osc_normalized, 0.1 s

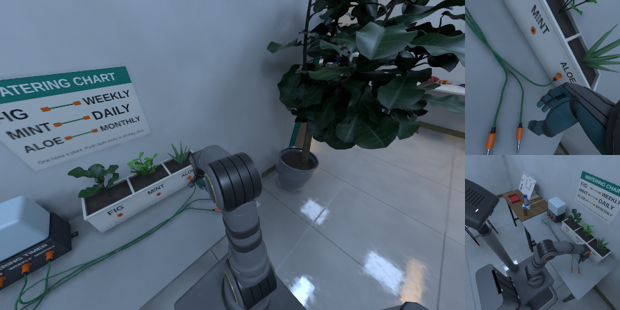R 444 -104 102, -33 -18 -93, 94 6 -35, 28, tips 13 19 104, 18 60 106, 3 60 105. Base. Camera 4 103 688, 59 -50 -63, -65 -76 0

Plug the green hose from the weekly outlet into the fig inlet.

[-0.071, -0.007, -0.024, -0.048, -0.064, -0.237, 0.29, 0.000, 0.000, 0.000, 0.000, 0.000, 0.000, 0.000, 0.000, 0.000, 0.000, 0.000, 0.000]
